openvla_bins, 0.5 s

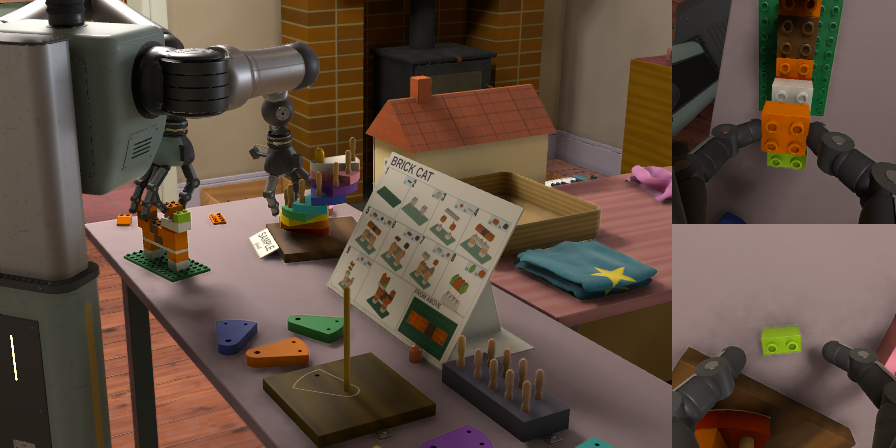R -124 -48 2351, 5 93 37, 55 -33 76, 53, tips 0 -36 145, 23 103 129, 0 35 146, -23 102 129. L -339 -41 2023, -6 96 28, 75 -14 65, 25, tips 0 23 144, 23 -77 146, 0 -20 146, -23 -78 145. Base. Camera 757, -1 -95 -32

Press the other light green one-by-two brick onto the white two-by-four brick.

128 128 128 128 128 128 110 128 128 128 128 128 128 128 128 128 128 128 128 131 129 126 128 127 126 20 128 128 128 128 128 128 128 128 128 128 128 128 128 128 128
